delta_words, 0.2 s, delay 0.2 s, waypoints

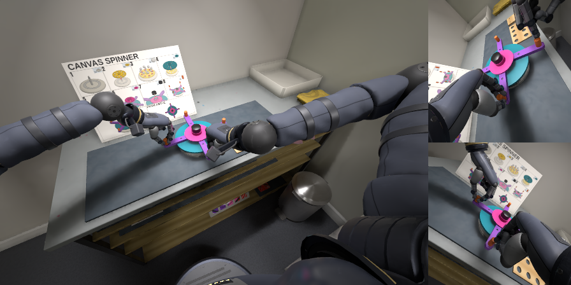R -11 410 349, -21 97 15, -52 -23 82, 0, tips 21 44 81, 17 47 124, 6 44 75, -10 40 66, -22 39 59. L -179 429 406, 1 100 1, -72 2 -69, 5, tips 14 -36 124, 23 -54 125, 5 -58 124, -10 -43 56, -22 -42 50. Base. Camera 1361, 0 73 68, 100 0 0

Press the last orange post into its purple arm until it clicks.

R right 6 up 40 away 9 cw 6 tipright 1t500500500i499502501m500500500r500500500l500500500 L down 5 away 1 tipnear 1 close 5t503485495i498507497m500507497r500500500l501501501 B500500500
